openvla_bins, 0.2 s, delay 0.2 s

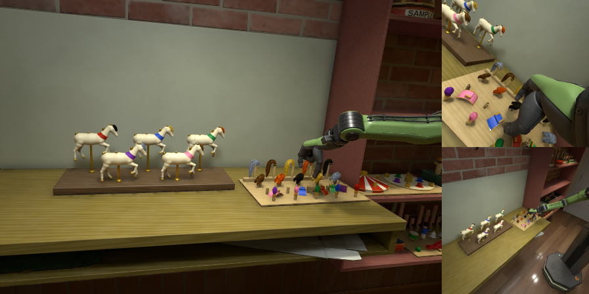R 294 75 1057, -10 91 41, -43 -41 80, 37, tips 15 11 125, 15 83 125, 6 44 74, -10 40 66. Base. Camera 412, 7 -97 -25

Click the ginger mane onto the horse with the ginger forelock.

109 124 143 117 140 131 99 128 128 128 128 128 128 128 128 128 128 128 128 128 128 128
